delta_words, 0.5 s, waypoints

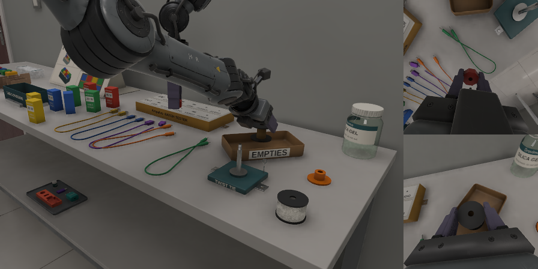R 173 303 848, 48 63 61, 79 0 -62, 57. L -66 235 817, 0 100 0, -6 0 -100, 33. Base. Camera 1337, 1 37 93, 100 -2 0

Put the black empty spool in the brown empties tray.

R right 2 down 33 away 4 close 6 L right 0 close 32 B500500500
